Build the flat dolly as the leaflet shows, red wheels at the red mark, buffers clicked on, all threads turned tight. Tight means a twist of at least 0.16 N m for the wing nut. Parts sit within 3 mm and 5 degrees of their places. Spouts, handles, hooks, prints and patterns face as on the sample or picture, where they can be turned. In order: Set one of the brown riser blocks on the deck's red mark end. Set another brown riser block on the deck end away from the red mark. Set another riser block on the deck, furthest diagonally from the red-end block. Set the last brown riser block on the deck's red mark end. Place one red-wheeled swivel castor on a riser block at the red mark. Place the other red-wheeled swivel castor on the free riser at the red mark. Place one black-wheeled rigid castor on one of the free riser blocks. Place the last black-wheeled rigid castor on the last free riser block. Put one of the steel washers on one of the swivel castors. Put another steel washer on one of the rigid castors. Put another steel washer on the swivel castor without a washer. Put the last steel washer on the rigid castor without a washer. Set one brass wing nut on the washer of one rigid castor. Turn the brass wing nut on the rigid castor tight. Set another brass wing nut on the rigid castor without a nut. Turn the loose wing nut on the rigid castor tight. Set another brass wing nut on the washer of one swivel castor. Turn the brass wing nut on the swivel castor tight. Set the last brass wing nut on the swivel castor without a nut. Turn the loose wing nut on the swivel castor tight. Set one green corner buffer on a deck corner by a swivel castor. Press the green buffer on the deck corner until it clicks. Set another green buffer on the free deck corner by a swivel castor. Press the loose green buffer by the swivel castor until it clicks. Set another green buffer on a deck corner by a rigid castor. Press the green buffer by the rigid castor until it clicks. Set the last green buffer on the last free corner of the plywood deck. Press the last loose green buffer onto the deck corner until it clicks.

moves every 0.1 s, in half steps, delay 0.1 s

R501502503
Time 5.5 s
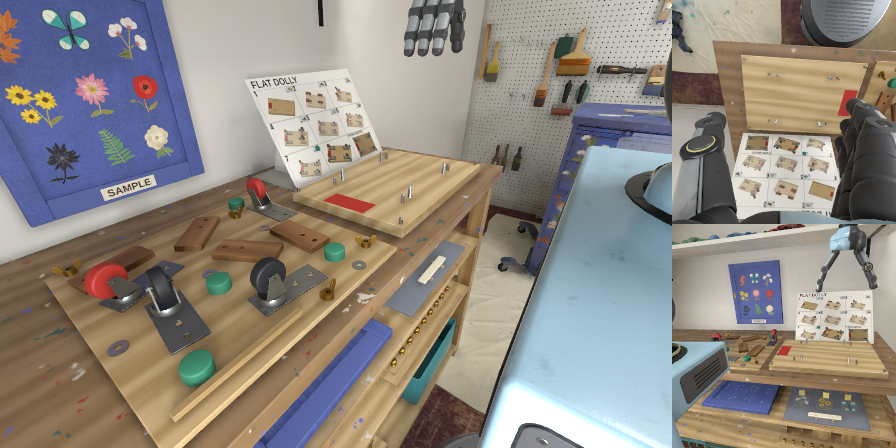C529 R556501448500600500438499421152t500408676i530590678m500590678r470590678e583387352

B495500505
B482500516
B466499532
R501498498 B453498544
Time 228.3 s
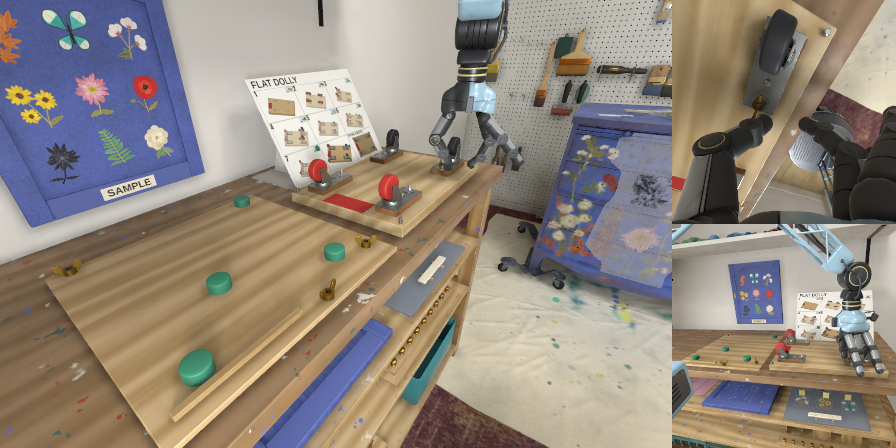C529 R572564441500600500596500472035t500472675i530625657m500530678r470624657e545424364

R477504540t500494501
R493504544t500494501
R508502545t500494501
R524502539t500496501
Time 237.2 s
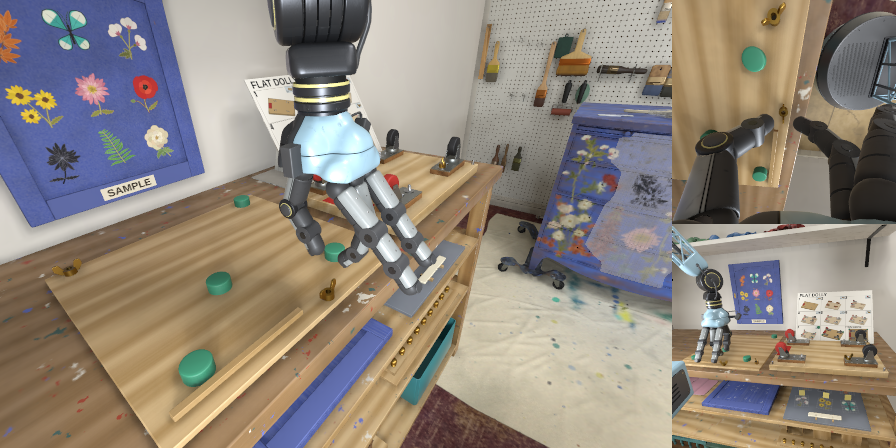C529 R495562337500600500583500445025t500474675i530619662m500523678r470625657e526403276

R488532486i500503497
R495518497i500506494
hold
hold
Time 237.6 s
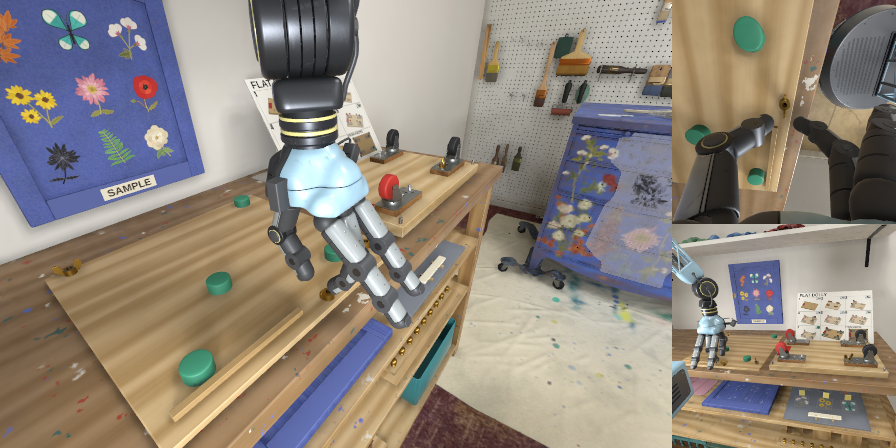C529 R493567334500600500584500446025t500474675i530618663m500523678r470625657e522406275

hold
hold
R500506503i500506495
R502508504i500503497
Ri500503497
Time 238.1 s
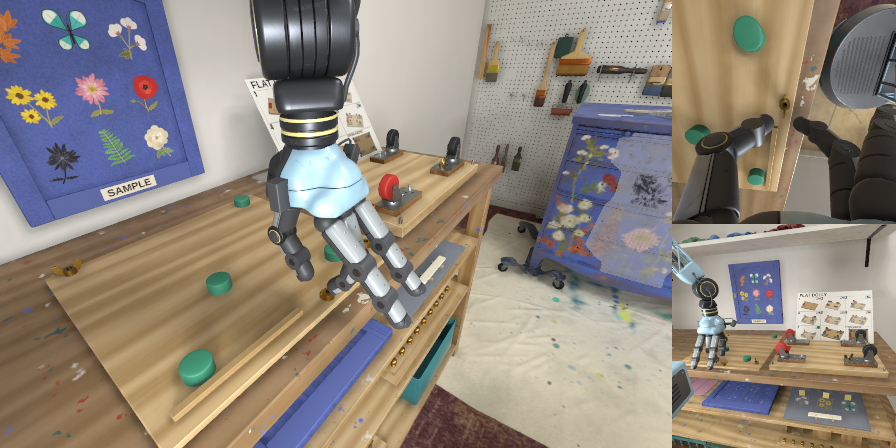C529 R493567334500600500584500446025t500474675i530621661m500523678r470625657e522406276

Ri500503497
R500504503
hold
Rm500498500
R500512503500498500500t500504500m500495500
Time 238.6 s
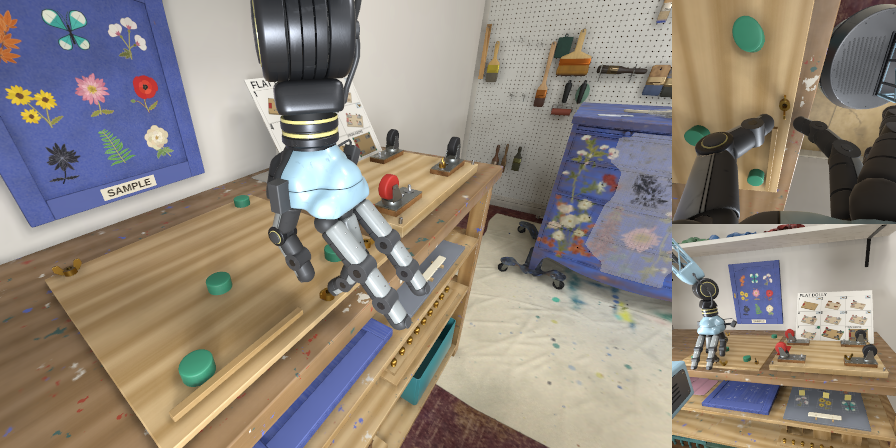C529 R493567334500600500584500446025t500474675i530624657m500523678r470625657e522407276

R500520503498496499500
R500528503m500495500
R500530503t500504501m500495500
R502526501t500504501m500495500
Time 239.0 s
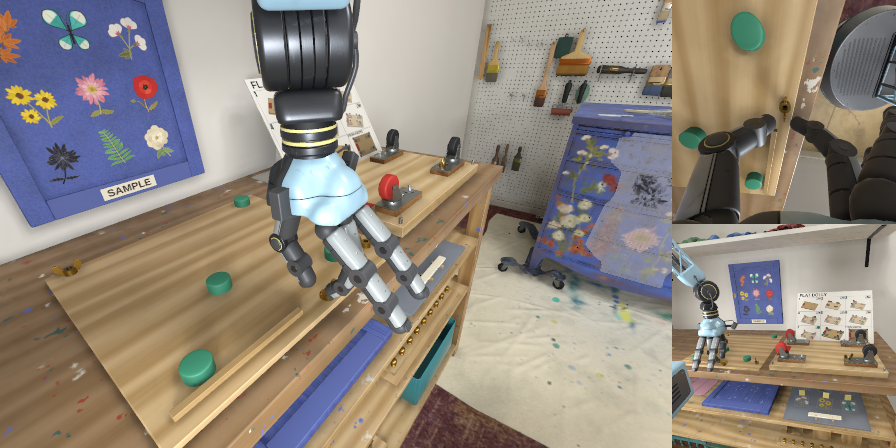C529 R493570334500600499585499447018t500477675i530624657m500518678r470625657e520408277

R500520503t500504500m500495500
R500514503t500505500m500495500
Rt500506500m500495500
Rm500495500
